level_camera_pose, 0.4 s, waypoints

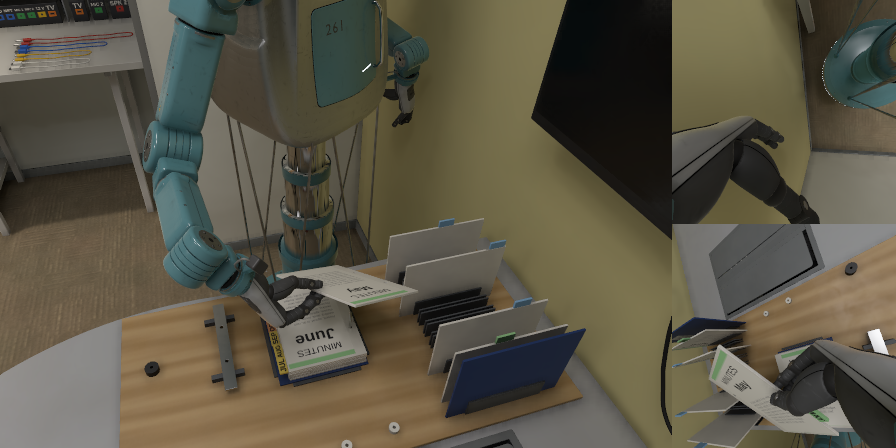R -21 646 569, 79 22 57, 4 91 -41, 0, tips 15 38 124, 21 52 125, 4 54 125. L 152 704 1314, -53 59 61, -65 -74 15, 96, tips 15 12 123, 21 -106 124, 4 -106 125. Base. Camera 1592, 1 66 75, 100 -2 0
R495661392579522557504591459000t500500500i500500500m500500500 L538676579447559561435426515096t500500500i500500500m500500500 B500500500

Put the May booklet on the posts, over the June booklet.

R480674401593494535509599494001t502516494i499490496m500497498
